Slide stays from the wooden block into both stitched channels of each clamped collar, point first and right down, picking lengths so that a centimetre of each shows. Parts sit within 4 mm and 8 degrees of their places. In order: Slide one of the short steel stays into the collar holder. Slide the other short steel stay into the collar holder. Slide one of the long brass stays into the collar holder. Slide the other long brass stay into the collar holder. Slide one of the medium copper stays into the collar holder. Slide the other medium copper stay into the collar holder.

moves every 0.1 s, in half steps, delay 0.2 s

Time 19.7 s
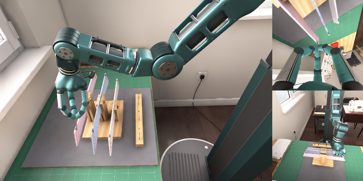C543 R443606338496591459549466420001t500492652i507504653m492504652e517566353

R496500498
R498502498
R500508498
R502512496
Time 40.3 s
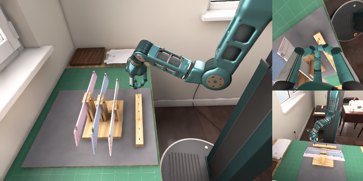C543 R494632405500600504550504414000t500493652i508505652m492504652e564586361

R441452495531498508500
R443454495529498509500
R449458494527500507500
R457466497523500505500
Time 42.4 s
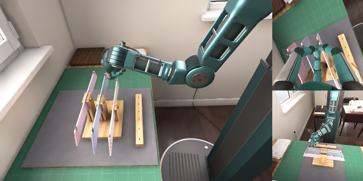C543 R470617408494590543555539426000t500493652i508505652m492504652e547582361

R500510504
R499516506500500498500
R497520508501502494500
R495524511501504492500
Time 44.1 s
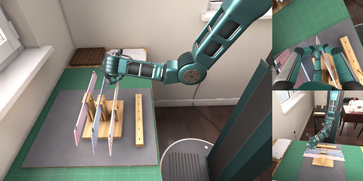C543 R468628412503590543556535424001t500492652i508505652m492505652e542580363

R501482492t500498499i502501499m498501499
R504472481498500500500t500497500i502501500m497502500
R513474458490502503500t500495500i504502500m496503500
R526486434481502506500i503502500
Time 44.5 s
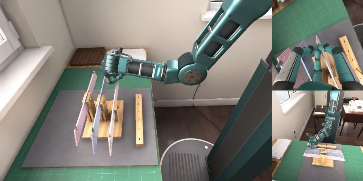C543 R468626412503590543556535425004t500490652i510506653m491505652e542580362

R536500419473502511500t500497500
R544508414469502512500
R548512416471504508500t500499500
R553516419472504503500
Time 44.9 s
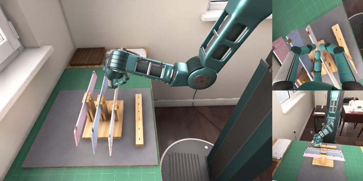C543 R474623396497595529553527419013t500485652i513508652m487508652e548583360

R559520424476502499500
R564524430477502493500
R567526435479502491500
R563530442483500490500
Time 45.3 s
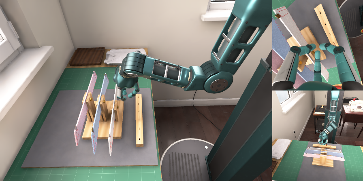C543 R485627378495599511551512415014t500485652i513508652m487508652e560585357

R544544462489500493500
R520556483
R505554495498500498500
R500542498498500498500
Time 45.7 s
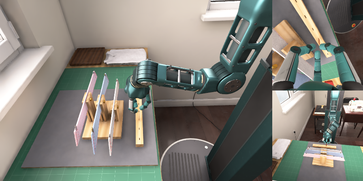C543 R496635368500600501550501414014t500485652i513508652m487508652e570586357

R498524500
hold
hold
hold
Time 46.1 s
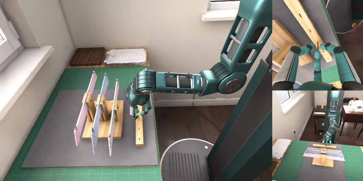C543 R496642367501600500550500414014t500485652i513508652m487508652e571586357

Rt500505500i496498500m504498500
R502500502
Rt500505500i496498500
Rt500505500i496498500m504498500
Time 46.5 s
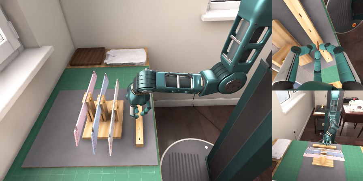C543 R496642367500600500550500414011t500487652i512507652m488507652e571586357

Rt500505500i496498500m504498500
Rt500505500i496498500m504498500
Rt500501499i498499499m502499499
R500496500t500504497i494496496m506497496
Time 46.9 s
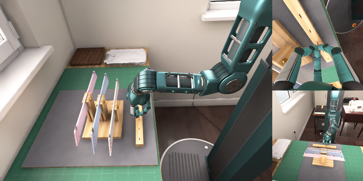C543 R497642368500600500550500414002t500492653i509505653m491505653e571586357

R500482500t500505496i492496495m507496495
R498464498
R491448493496500502500
R480440484488500503500t500503498i496497497m503498498
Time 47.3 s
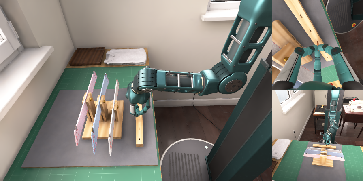C543 R497640368500600500550500414000t500493652i508505652m493504652e571586357

R464444470480502502500t500503499
R451450458472502503500
R444452452468502506500
R444454452468502506500
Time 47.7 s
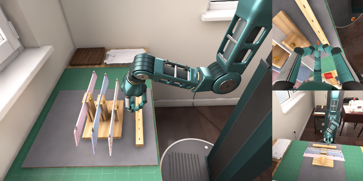C543 R491628363498599490550492414001t500492652i508505652m493504652e566586357

R448456456470502506500
R455460461472500505500
R464470470478500505500
R475480479486500502500
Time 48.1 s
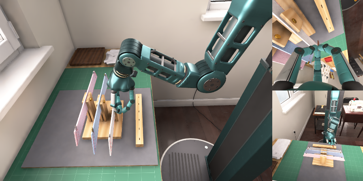C543 R479618352493594468550476417001t500492652i508505652m492504652e554584357

R487490490492500501500
hold
hold
hold
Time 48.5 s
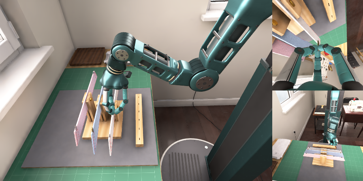C543 R474614348491591459550469419001t500492652i508505652m492504652e549583357

R496504484502508496500
R490508469505512493500
R487510463503508494500
R488508467
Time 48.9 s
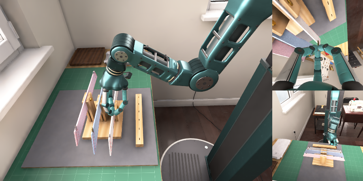C543 R474614347491591460548469418001t500492652i508505652m492504652e548583357

R491506477
R494502487
R495500495500500500500
R494498499
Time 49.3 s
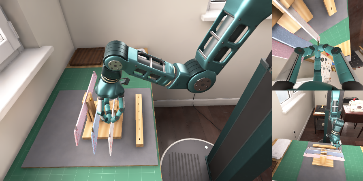C543 R471616340492592461544468416001t500492652i508505652m492504652e545582354

R492500499
R492500499
R496502498
R500504498
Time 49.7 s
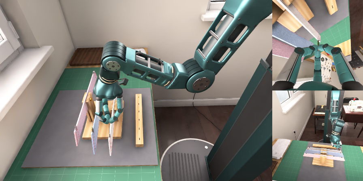C543 R470616340492592461544468416001t500492652i508505652m492504652e544581354

R502508498
R502512496
R499516494502498498500
R497520492501498494500
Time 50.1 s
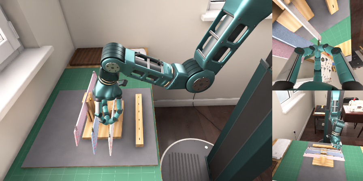C543 R470618340492592461544468416001t500492652i508505652m492504652e543581354

R495524489501496492500
R494528487499496490500
R496528486499496492500
R499526488
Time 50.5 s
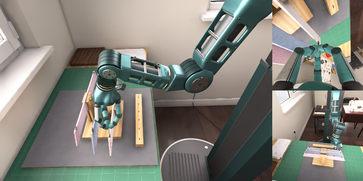C543 R469622337498592462545467417001t500492652i508505652m492504652e542580353

R499520492
R499514494500500500500
hold
R500502498
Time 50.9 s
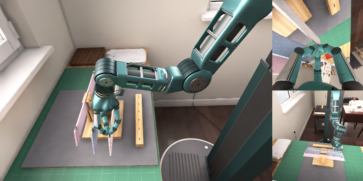C543 R469627335501592461545465418001t500492652i508505652m493504652e540580352

hold
hold
R500500500t500502499i498498499m502499499
R500498500t500501500i499500500m501500500
Rt500499500i501500500m499501500
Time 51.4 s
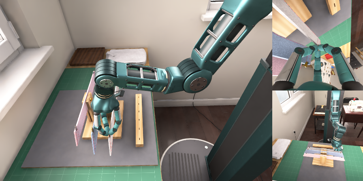C543 R469628335501592461545465418001t500493652i508505652m493504652e540580352

R500494502t500498500i501501500m498501500
R501482508t500497500i502501500m498501500
R502470516502500500500t500497500i503502500m497502500
R516466532506504503500t500491500i507504500m492504500
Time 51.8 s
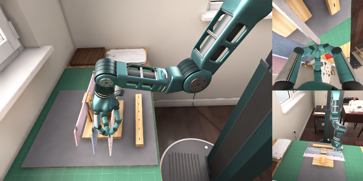C543 R469627335501592461545465418004t500491653i510506653m491505652e540580352

R536466548511508507500t500486500i512507500m488507501
R554472560515512510500t500484500i513507500m487508501
R565478567518512512500i509505500
R567482568520512512500t500495500m495503500
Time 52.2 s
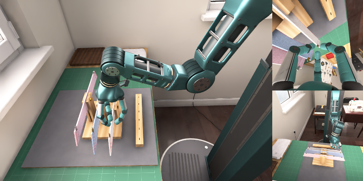C543 R474620343496594467542472414024t500480653i518510652m483510652e544581354

R567482568522514511500
R565482567522514511500
R565484567520514512500
R560484563518512512500
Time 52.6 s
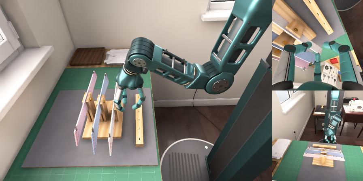C543 R488615358485597482535488407039t500472653i524514652m476514653e560585356

R555486556517512510500
R541490541513508506500
R528494529509506505500
R514496516506504503500
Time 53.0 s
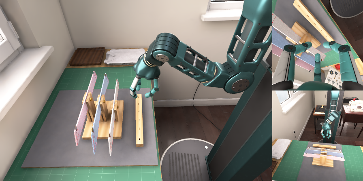C543 R500612371476597496527503404040t500472653i524514652m476514653e577586357

hold
hold
hold
hold
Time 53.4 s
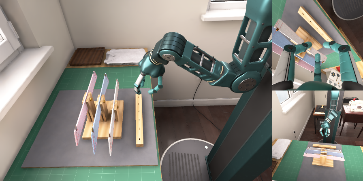C543 R503611374474597500525507403040t500472653i524514652m476514653e582586357

hold
hold
hold
hold
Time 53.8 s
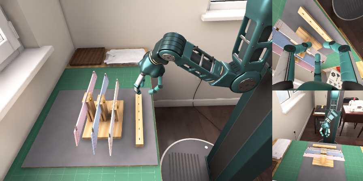C543 R503611374474597500525507403040t500472653i524514652m476514653e582586357

hold
hold
hold
hold
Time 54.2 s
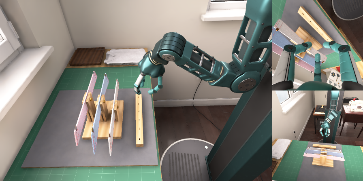C543 R503611374474597500525507403040t500472653i524514652m476514653e582586357

done
